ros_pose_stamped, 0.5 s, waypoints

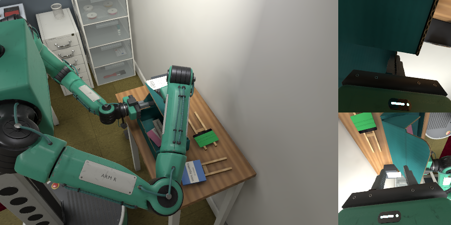R 576 -53 274, 6 38 -92, -99 -6 -9, 48. L 527 94 127, 99 9 -9, -9 100 -1, 2. Base. Camera 293 -730 1065, 24 60 -76, 94 -35 1
right_pose: {position: {x: 0.5757, y: -0.0535, z: 0.2736}, orientation: {x: -0.719, y: 0.667, z: 0.108, w: 0.164}}
right_gripper: {position: 0.0481}
left_pose: {position: {x: 0.5266, y: 0.0941, z: 0.1272}, orientation: {x: -0.038, y: 0.738, z: 0.025, w: 0.674}}
left_gripper: {position: 0.0020}
base: {forward: 0.0000, left: 0.0000, turn_left: 0.000}

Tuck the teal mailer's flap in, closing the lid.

right_pose: {position: {x: 0.5362, y: -0.0585, z: 0.2530}, orientation: {x: -0.716, y: 0.670, z: 0.107, w: 0.165}}
left_pose: {position: {x: 0.5271, y: 0.0944, z: 0.1263}, orientation: {x: -0.038, y: 0.738, z: 0.028, w: 0.673}}
left_gripper: {position: 0.0003}
